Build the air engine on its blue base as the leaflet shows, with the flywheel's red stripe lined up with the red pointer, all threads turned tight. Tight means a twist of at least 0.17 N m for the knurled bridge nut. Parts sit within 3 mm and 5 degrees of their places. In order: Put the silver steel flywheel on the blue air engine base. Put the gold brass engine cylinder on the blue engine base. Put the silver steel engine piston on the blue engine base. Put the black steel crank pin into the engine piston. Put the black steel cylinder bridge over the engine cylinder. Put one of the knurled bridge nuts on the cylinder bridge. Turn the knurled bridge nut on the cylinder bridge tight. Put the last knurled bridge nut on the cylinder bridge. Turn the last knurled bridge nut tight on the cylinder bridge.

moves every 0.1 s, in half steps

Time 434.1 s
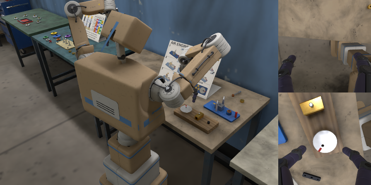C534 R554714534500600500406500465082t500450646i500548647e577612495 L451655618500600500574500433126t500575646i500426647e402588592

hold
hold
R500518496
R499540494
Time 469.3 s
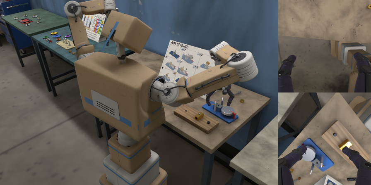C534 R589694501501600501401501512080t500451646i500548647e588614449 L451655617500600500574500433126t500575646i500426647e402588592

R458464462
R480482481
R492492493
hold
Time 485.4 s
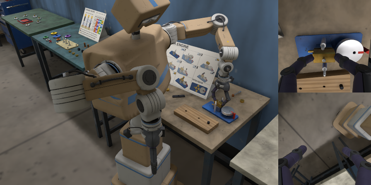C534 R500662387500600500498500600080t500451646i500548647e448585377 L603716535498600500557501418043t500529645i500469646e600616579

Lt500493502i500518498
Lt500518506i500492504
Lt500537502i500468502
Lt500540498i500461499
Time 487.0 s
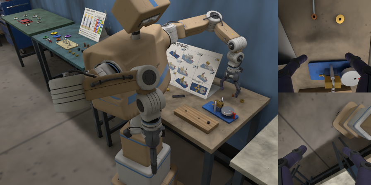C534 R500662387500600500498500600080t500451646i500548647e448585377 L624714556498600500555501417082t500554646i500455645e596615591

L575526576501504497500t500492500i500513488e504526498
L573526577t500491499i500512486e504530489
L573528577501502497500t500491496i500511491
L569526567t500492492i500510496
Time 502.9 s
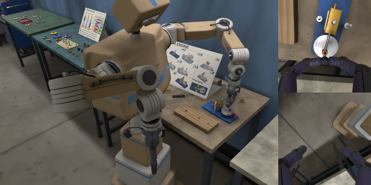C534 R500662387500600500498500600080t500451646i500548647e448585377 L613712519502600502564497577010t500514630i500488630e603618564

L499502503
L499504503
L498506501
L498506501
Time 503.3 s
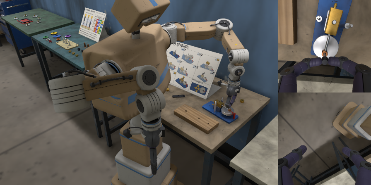C534 R500662387500600500498500600080t500451646i500548647e448585377 L613714519502600502564497577010t500514630i500488630e603618564

L499504503
L499504503
L499504503
L499502503
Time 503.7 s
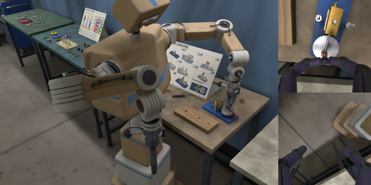C534 R500662387500600500498500600080t500451646i500548647e448585377 L613715519502600502564497577010t500514630i500488630e603619564

L499504503
L499508503
L498508501
L496508502
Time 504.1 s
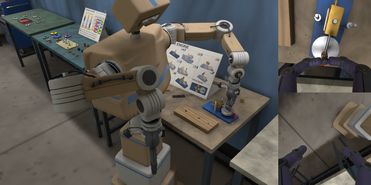C534 R500662387500600500498500600080t500451646i500548647e448585377 L614717520502600502564497577010t500514630i500488630e603620564

L496508502
L498508501
L499508503
L499506503
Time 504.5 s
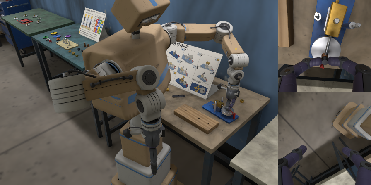C534 R500662387500600500498500600080t500451646i500548647e448585377 L614719520502600502564497577010t500514630i500488630e603622563

L498504501
L498496501
hold
hold
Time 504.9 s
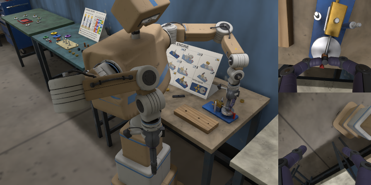C534 R500662387500600500498500600080t500451646i500548647e448585377 L614719519502600502564497577010t500514630i500488630e603622563

hold
hold
hold
Lt500498499i500502499
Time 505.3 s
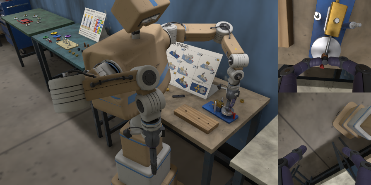C534 R500662387500600500498500600080t500451646i500548647e448585377 L614719519502600502564497577010t500514630i500488630e603622563

Lt500499500i500501500
Lt500502500i500498500
Lt500504500i500496500
Lt500509500i500490500
Lt500508500
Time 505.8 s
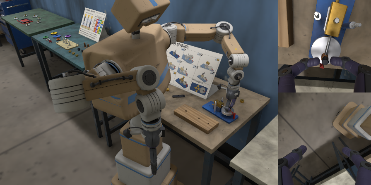C534 R500662387500600500498500600080t500451646i500548647e448585377 L614719519502600502564497577023t500521630i500481630e603622563

Lt500505500
hold
hold
hold
L497490503
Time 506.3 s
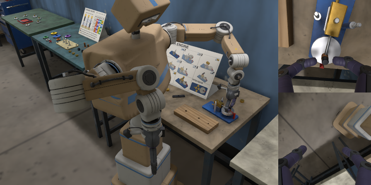C534 R500662387500600500498500600080t500451646i500548647e448585377 L614719519502600502564497577031t500524630i500477631e603622563

L497474503
L484458508498500501500
L457448517
L434450528499498503500
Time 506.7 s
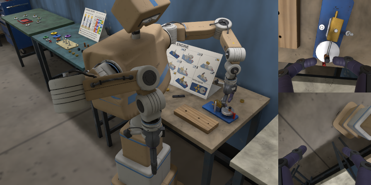C534 R500662387500600500498500600080t500451646i500548647e448585377 L608710522502600501564498577031t500524630i500477631e603618568

L422454532e495468533
L427464532499498503500e495466527
L443474524499498503500
L463484515500498504500
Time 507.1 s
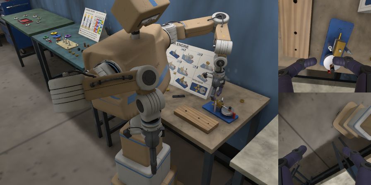C534 R500662387500600500498500600080t500451646i500548647e448585377 L594704527501600499563500578031t500524630i500477631e601612575

L484492508
hold
hold
hold
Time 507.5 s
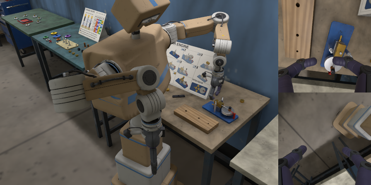C534 R500662387500600500498500600080t500451646i500548647e448585377 L593703528500600500563500578031t500524630i500477631e601612575

B500500502
B500500510
B501499523
B501498536
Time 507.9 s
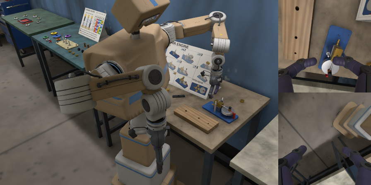C534 R505662387500600500493500600080t500451646i500548647e452585376 L592703532500600500559500581031t500524630i500477631e598612579

B501498546
B502497557
B502497565
B502497571
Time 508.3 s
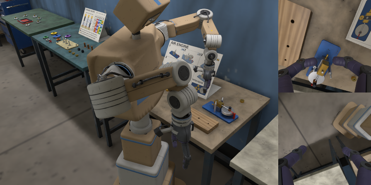C534 R526662391500600500476500597080t500451646i500548647e474585371 L585703549500600500543500590031t500524630i500477631e585612595

B502497574
B503496576
B503496575
B502497573
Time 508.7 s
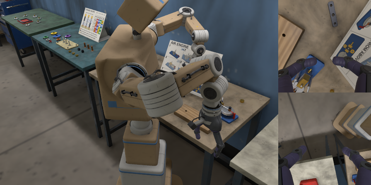C534 R551662401499600500454500589080t500451646i500548647e505585369 L572704568500600500522500598031t500524630i500477631e561612613

B502497565
B502497559
B501498549
B501499539
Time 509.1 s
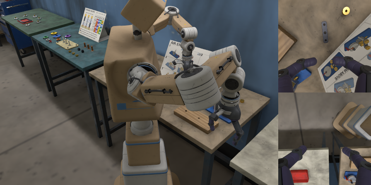C534 R567662412499600500440500580080t500451646i500548647e528585373 L560704581500600500505500600031t500524630i500477631e541612623

B501499526
B500499514
hold
hold
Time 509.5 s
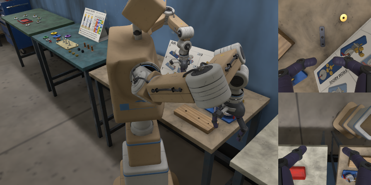C534 R570662414500600500437500578080t500451646i500548647e535585375 L557703583500600500501500600031t500524630i500477631e534612626

hold
hold
L490522498
L482550495
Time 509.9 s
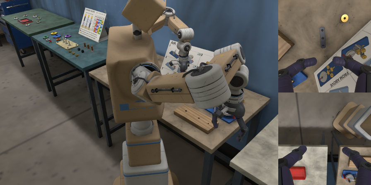C534 R570662414500600500437500578080t500451646i500548647e535585375 L556707583500600500502500600031t500524630i500477631e535614625

L474578492
L471596489
L473586490
L481562493
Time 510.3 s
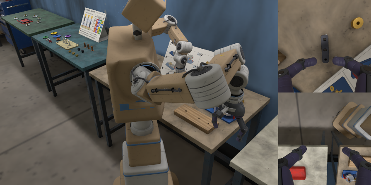C534 R570662414500600500437500578080t500451646i500548647e535585375 L551726581499600500502500600031t500524630i500477631e537626623

L489530496
L494510501
hold
L498498501
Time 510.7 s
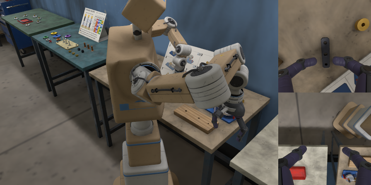C534 R570662414500600500437500578080t500451646i500548647e535585375 L550729581500600500502500600031t500524630i500477631e536629623

L497500499
L498512501
L497528503500498500500e506510493
L499536503e507516490
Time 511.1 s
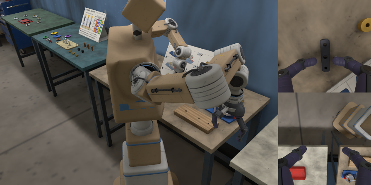C534 R570662414500600500437500578080t500451646i500548647e535585375 L550733581500600500501500600031t500524630i500477631e537630622

L498532501
L497518499
L498504501
hold
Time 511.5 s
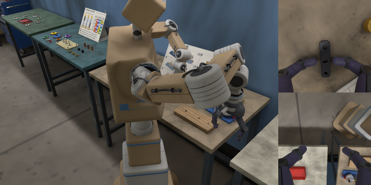C534 R570662414500600500437500578080t500451646i500548647e535585375 L550736581500600500501500600030t500524630i500477630e537633621

Li500499501
Lt500494501i500504501
hold
Lt500496500i500504500
Lt500498500i500505500
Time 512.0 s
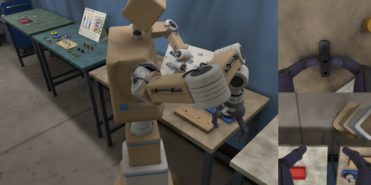C534 R570662414500600500437500578080t500451646i500548647e535585375 L551736581500600500501500600022t500519630i500480630e537633621

L497498499i500505500
L497498499t500498501
Lt500502500i500504500
Lt500498499i500505498
L498500501t500494496i500510494
Lt500490495i500514492
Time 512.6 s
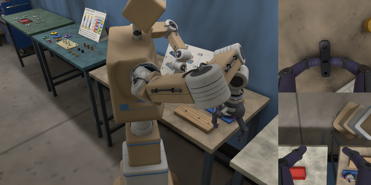C534 R570662414500600500437500578080t500451646i500548647e535585375 L550737581500600500501500600016t500518629i500485630e537633621

hold
Lt500490496i500514493
hold
L498500501
Li500515492
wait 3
L506482493500498500500
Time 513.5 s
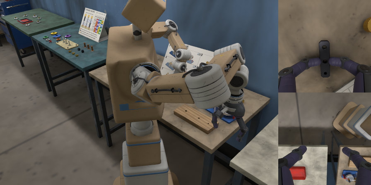C534 R570662414500600500437500578080t500451646i500548647e535585375 L551737581500600500501500600015t500516629i500485630e537633622

L517462484500494500500
L543450460502484499500
L566450439502476499500
L578448426500472500500
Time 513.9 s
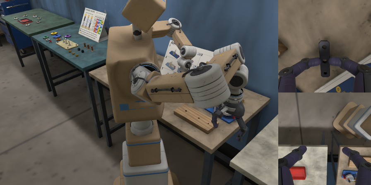C534 R570662414500600500437500578080t500451646i500548647e535585375 L560728573500600500490500599014t500516629i500485630e544629615

L582448425500472500500
L582448425500470500500
L582446425500470500500e548470409
L580450426500472500500e539464407
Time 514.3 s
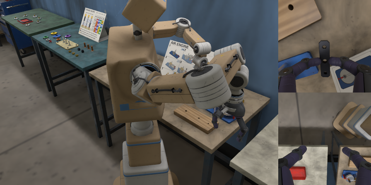C534 R570662414500600500437500578080t500451646i500548647e535585375 L578717557500600500468500595014t500516629i500485630e555623598

L584452424499470498500e537462395
L585466426499470498500
L583480426499472498500
L563500445501478497500
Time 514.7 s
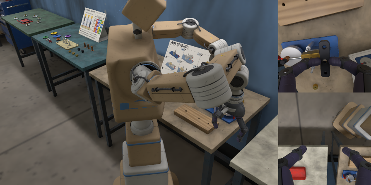C534 R570662414500600500437500578080t500451646i500548647e535584375 L597710540499600500448500585014t500516629i500485630e561619574

L540506464501486497500
L517504485499494498500
hold
hold
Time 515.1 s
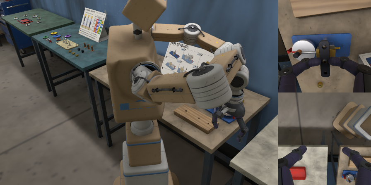C534 R570662414500600500437500578080t500451646i500548647e535584375 L603711534500600500442500582014t500516629i500485630e561621562

L495498504501500497500
hold
hold
hold
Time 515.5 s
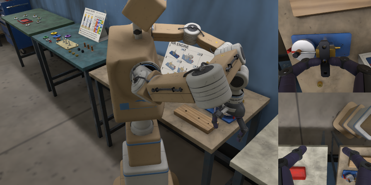C534 R570662414500600500437500578080t500451646i500548647e535584375 L603711535501600500442500582014t500516629i500485630e561621563

L495498504
L494498507
L493498508
hold
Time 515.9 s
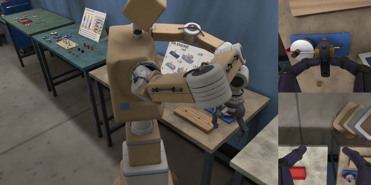C534 R570662414500600500437500578080t500451646i500548647e535584375 L603711535501600500442500582014t500516629i500485630e561621564

hold
hold
L495500503498500501500
L495502503495500498500
L496502502
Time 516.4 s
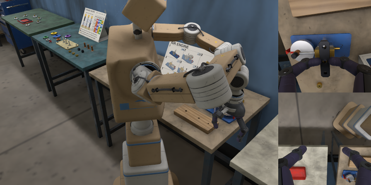C534 R570662414500600500437500578080t500451646i500548647e535584375 L602712535501600498442502582014t500516629i500485630e561621566

hold
L496500502
L496504502
L496506502
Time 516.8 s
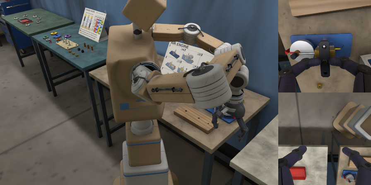C534 R570662414500600500437500578080t500451646i500548647e535584375 L603713535501600498442502582014t500516629i500485630e561622566

L495508504
L495508504
L495508503
L495508503
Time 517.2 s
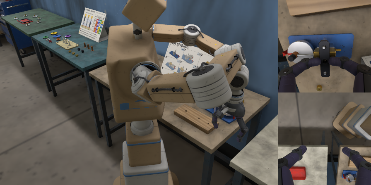C534 R570662414500600500437500578080t500451646i500548647e535584375 L603716535501600498442502582014t500516629i500485630e561624565

L495508503
L495508503
L495508503
L495504503
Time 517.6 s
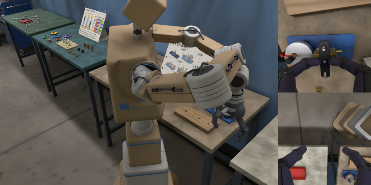C534 R570662414500600500437500578080t500451646i500548647e535584375 L603718535501600498442502582014t500516629i500485630e561625565

L495496503
hold
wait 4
Lt500493496i500513493
L495496504t500497498i500506497
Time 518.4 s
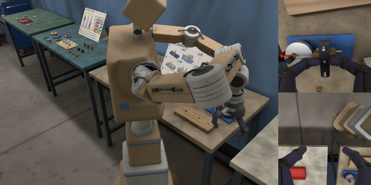C534 R570662414500600500437500578080t500451646i500548647e535584375 L602718535501600498442502582014t500516629i500485630e561625565

Lt500501500i500499500
Lt500503500i500498500
Lt500505500i500496500
Lt500508500i500493500
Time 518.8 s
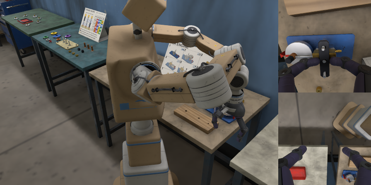C534 R570662414500600500437500578080t500451646i500548647e535584375 L602718535501600498442502582021t500519629i500482630e561625565

L496498502t500505501i500492500
L496498502i500496500
hold
hold
hold
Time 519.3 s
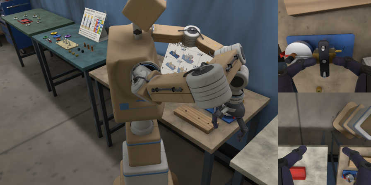C534 R570662414500600500437500578080t500451646i500548647e535584375 L602718535501600498442502582032t500524630i500476631e561625565

L496482502
L496464502501498502500
L496452502
L495454503503500501500
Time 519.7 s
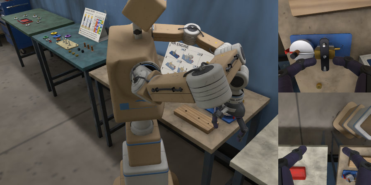C534 R570662414500600500437500578080t500451646i500548647e535584375 L603712535501600499442501581032t500524630i500476631e561621565

L495466504
L495486503
hold
hold
hold
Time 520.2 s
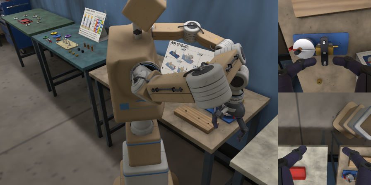C534 R570662414500600500437500578080t500451646i500548647e535584375 L602708535500600500442500581032t500524630i500476631e561619565

hold
L496496500
hold
hold
L496498502
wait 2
Lt500504504i500497504
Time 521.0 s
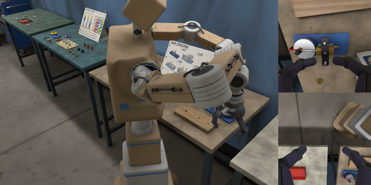C534 R570662414500600500437500578080t500451646i500548647e535584375 L603708535500600500442500581032t500524630i500476631e561619565

Lt500517513i500483513
Lt500533517i500465517
Lt500541511i500461512
Lt500531503i500468503
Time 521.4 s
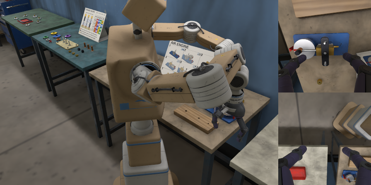C534 R570662414500600500437500578080t500451646i500548647e535584375 L602708535500600500442500581097t500557648i500443648e561619565

Lt500517498
hold
hold
L483488516t500498500i500503500
